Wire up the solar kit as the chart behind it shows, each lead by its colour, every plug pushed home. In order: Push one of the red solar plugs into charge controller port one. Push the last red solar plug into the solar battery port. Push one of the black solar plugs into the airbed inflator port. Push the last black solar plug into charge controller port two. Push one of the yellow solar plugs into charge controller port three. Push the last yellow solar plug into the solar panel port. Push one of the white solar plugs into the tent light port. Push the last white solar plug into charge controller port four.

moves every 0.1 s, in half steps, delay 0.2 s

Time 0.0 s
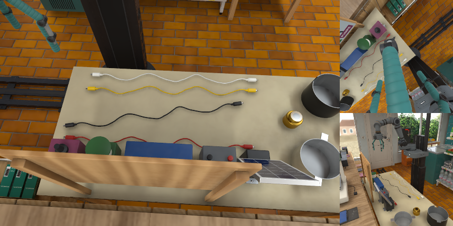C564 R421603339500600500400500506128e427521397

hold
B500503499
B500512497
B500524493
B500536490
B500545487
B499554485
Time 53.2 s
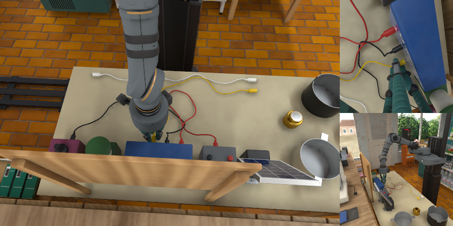C564 R487683317500600497524497403019e488561353

R500500465496498500500
R500500465
R500500474
R501500483
R501500494
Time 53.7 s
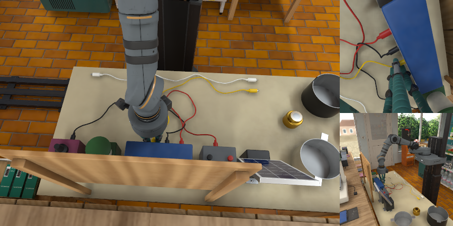C564 R487683315500600499523499403019e488563352

R501500498
R501500503
hold
hold
R503500503500500500510
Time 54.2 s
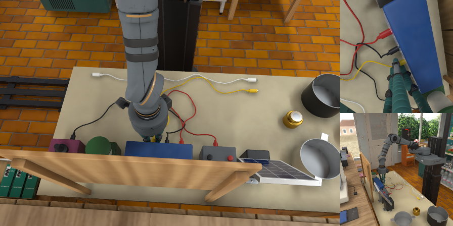C564 R487683315500600496524496403019e488561353

R503500503500500500508
hold
hold
hold
hold
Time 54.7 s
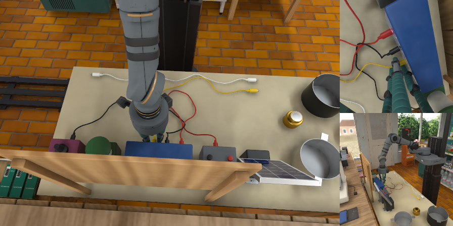C564 R487683316499600496524496403028e488561353

R497496501500490500500
R497492503500482500500
R498480506500486500500
R503468508500494500509
R524460519501496498500
R549460532503492499500
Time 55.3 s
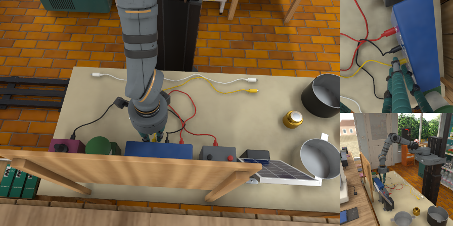C564 R487681316500600496532496405028e488559354

R578474547502486501500
R599494558502480501500
R607504561501476498500
R608504562501474498500
R606504563503472499500
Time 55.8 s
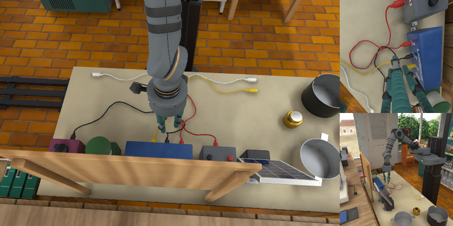C564 R503673326500600496542496409037e498549360

R608504564503472499500
R608504564503472499500
R610504563503470499500
R608504562503470499500
R608504564503472499500
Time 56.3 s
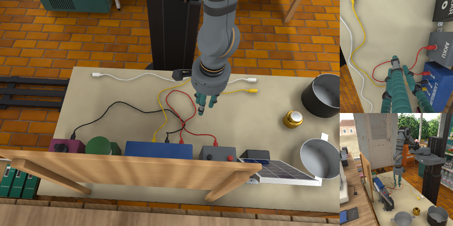C564 R532675343502600497564497423037e520546366

R608504564501474498500
R607502561502476496500
R601502559502478496500
R592504555503482499500
R568502540501488498500
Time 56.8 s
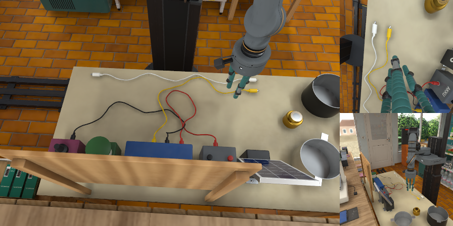C564 R561675360503600499581497442037e543547377

R543500523501492498500
R518500510
hold
R500500500
hold
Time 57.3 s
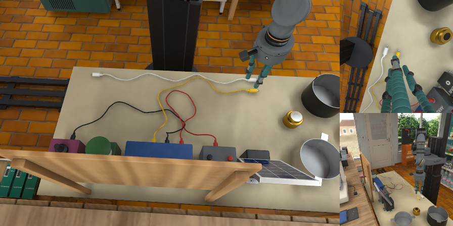C564 R577676369504600500587497451037e555549384

R503504499
R501520498
R500540500
R500554500
R500560500
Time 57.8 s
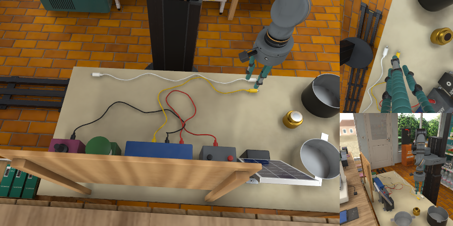C564 R577678369504600500587496451037e555550383

R500550500
R500536500498500499464
R501520498
R501508498
R499500497500498500500
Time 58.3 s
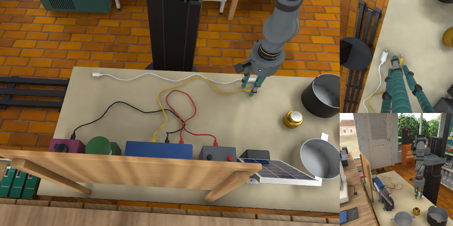C564 R578691369504600500587497451037e560561380

R499500497500496500500
R501500498500488500500
R501500498500482500500
R501500498500488500500
R500500500500496500500
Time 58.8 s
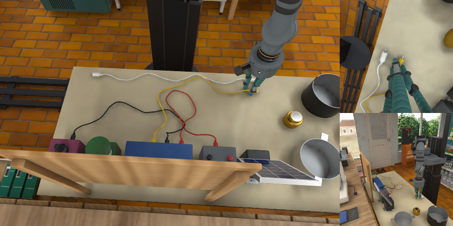C564 R578692368504600500589496455020e560562380

hold
hold
R498484495
R497466488500502500500
R494448473500516500500
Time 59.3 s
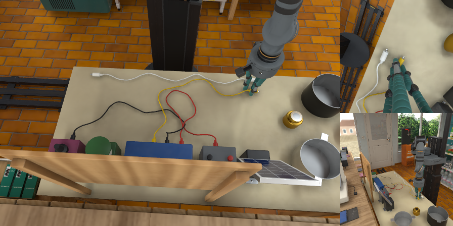C564 R578692368504600500592496460019e559563380

R495436456500532500500
R491446435500546500500
R488466416499554502500
R486486407499558502500
R485496404500560500500
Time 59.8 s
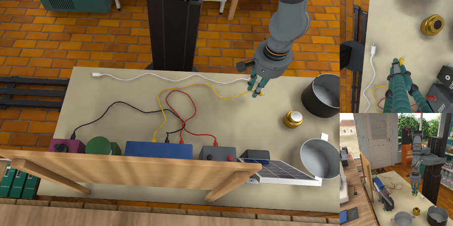C564 R576678357504600499578496437019e552553378

R486500407498558499500
R486502407497556501500
R488508408497550501500
R489516415498542499500
R492522438498526499500
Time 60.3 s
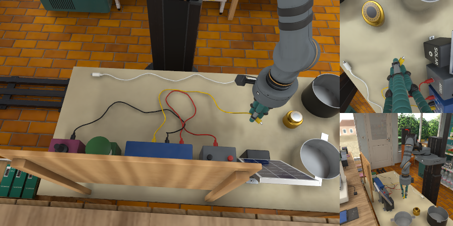C564 R571677331502600498534497406019e547559366

R496522463498512499500
R502514486
hold
hold
hold
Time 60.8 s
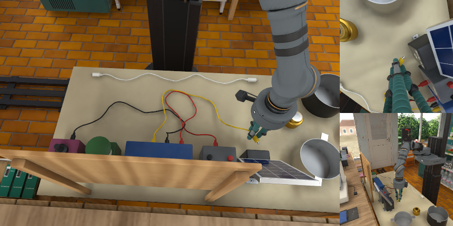C564 R570682319502600497517497402019e545569360

hold
R499500497500508500500
R499500493500518500500
R499502491500532500500
R498504488500544500500
R498504488497550501500
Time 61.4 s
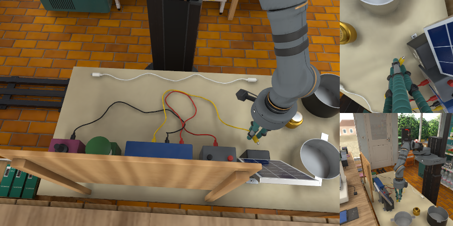C564 R570682319502600497511497401019e546569360

R500502489497548501500
R499502487500534500500
R500502485500520500500
R498502484500510500500
R499500482
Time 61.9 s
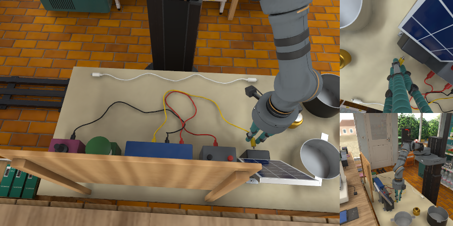C564 R569683315500600496469496405019e547573358

R499500478
R498500473
R498500469
R498500464
R497500466
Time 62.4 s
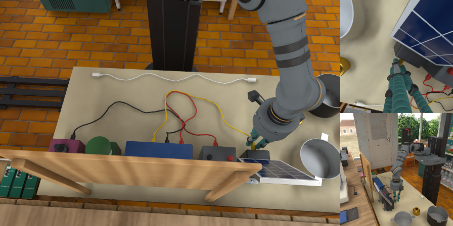C564 R569683312499600497466497406019e546577357

R500500476
R500498485
R500498496
R500498500
R500498504
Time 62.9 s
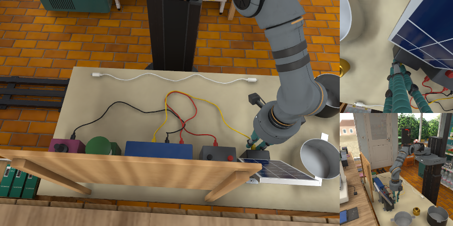C564 R569683310499600498466498406019e546579357

hold
hold
R500498504500500500510
R500498504500500500508
hold
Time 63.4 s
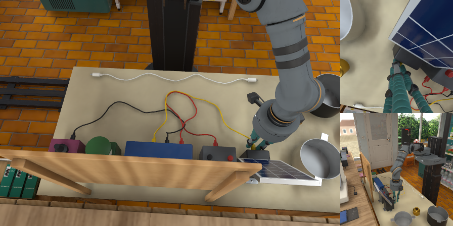C564 R569683311500600496467496406019e546576357

hold
hold
hold
R501498503500512500500
R503494503500524500500
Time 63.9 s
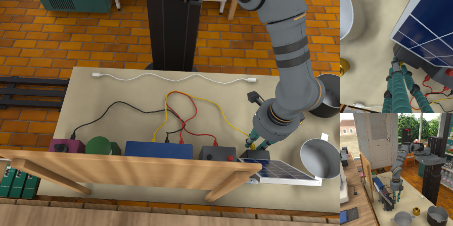C564 R569683311500600496467496406027e546576357

R503480503500518500500
R497468507500506500509
R477458518500502500500
R452458531500504500500
R420474544502508501500
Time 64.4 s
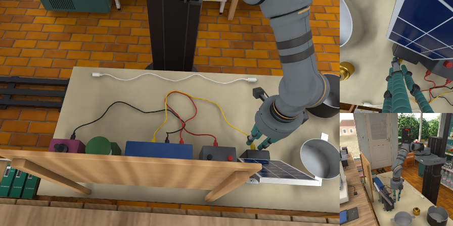C564 R569679312499600496456496410028e546572358

R398492554502512501500
R388502558502514501500
R389504561504514502500
R389504561504514502500
R391502562504514502500
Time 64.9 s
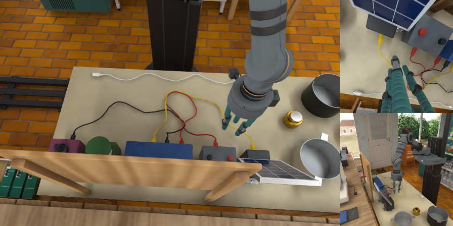C564 R545673326499600495448495415036e530551362

R389502561504516502500
R392504558504518502500
R400504555504516502500
R407502549501514503500
R418500543501514503500
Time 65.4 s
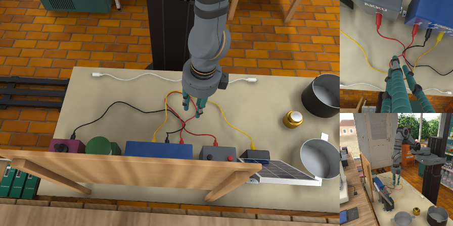C564 R518674340498600496437496422036e515545363

R431502540502512501500
R437504536502510501500
R433504539502512501500
R417502547502514501500
R400502555502516501500
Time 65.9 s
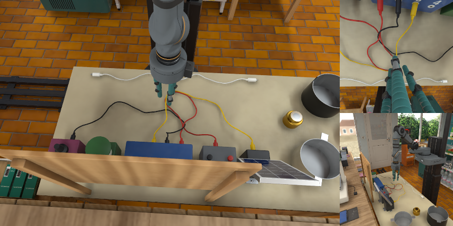C564 R497674352497600497429496430036e497543366

R391504562502516501500
R388504563500516500500
R389504561500516500500
R391504560503516499500
R391504560503516499500
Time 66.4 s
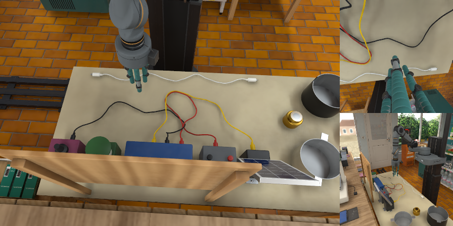C564 R471675366496600498420496441036e473543380

R390504557502514501500
R396502555501512503500
R406500551501510503500
R432500536501508503500
R456500520
